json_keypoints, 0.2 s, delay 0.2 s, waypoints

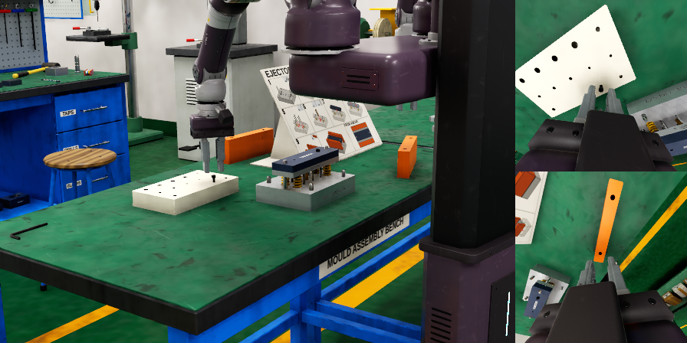R 329 -453 179, 1 0 -100, -63 -78 -1, 26. L 529 31 74, 0 0 -100, -51 -86 0, 23. Base. Camera -757 1122 487, 70 -67 -25, -70 -72 -2
{"right": {"points": [328.6, -453.1, 298.9, 343.8, -435.0, 179.0, 314.9, -470.6, 178.8]}, "left": {"points": [529.4, 30.6, 194.4, 518.1, 12.2, 74.4, 539.8, 49.1, 74.4]}, "base": [0.0, 0.0, 0.000]}

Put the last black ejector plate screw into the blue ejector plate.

{"right": {"points": [329.4, -453.2, 298.6, 344.2, -435.1, 178.7, 315.4, -470.7, 178.5]}, "left": {"points": [528.8, 30.9, 180.3, 518.3, 12.5, 60.3, 540.0, 49.3, 60.3]}, "base": [0.6, -0.1, 0.000]}
